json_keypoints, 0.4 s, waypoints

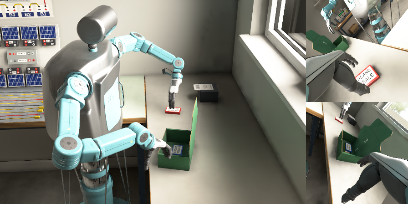R 385 -222 934, 0 0 -100, 57 82 0, 96, tips 15 -12 123, 21 105 124, 4 106 126. L 339 415 861, 0 0 -100, -3 100 0, 76, tips 15 -1 125, 21 -93 126, 4 -92 125. Base. Camera 659 -1433 1898, -20 85 -48, 98 22 -2
{"right": {"points": [384.3, -222.2, 1054.0, 351.6, -269.5, 933.7, 417.5, -174.1, 934.2], "thumb": [15.0, -12.4, 122.8], "index": [20.7, 105.5, 123.8], "middle": [3.9, 106.3, 125.6]}, "left": {"points": [339.1, 415.6, 981.1, 337.3, 463.2, 860.9, 340.3, 366.9, 861.3], "thumb": [15.5, -0.9, 124.6], "index": [20.8, -92.5, 125.5], "middle": [4.2, -92.2, 125.2]}, "base": [0.0, 0.0, 0.000]}

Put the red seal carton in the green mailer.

{"right": {"points": [384.1, -222.0, 1053.9, 351.4, -269.3, 933.6, 417.4, -173.9, 934.1], "thumb": [15.1, -11.9, 123.3], "index": [20.8, 105.5, 123.8], "middle": [3.9, 106.5, 125.8]}, "left": {"points": [336.5, 415.6, 937.9, 334.9, 459.2, 817.7, 337.6, 370.9, 818.1], "thumb": [15.5, -4.9, 124.6], "index": [20.8, -89.3, 125.5], "middle": [4.3, -88.7, 125.2]}, "base": [0.1, 0.0, 0.000]}
